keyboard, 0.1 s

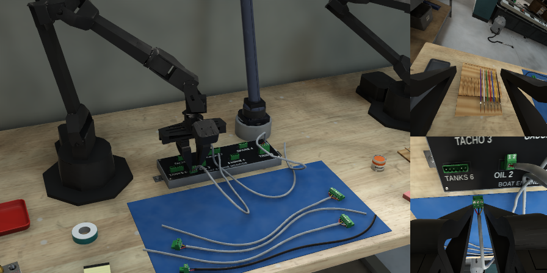R -16 723 1053, 6 99 -13, 93 -1 36, 14. L 697 592 1227, 10 55 -83, -90 -31 -32, 66. Camera 785, 1 52 85, 100 -1 0

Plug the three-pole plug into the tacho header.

R> x10
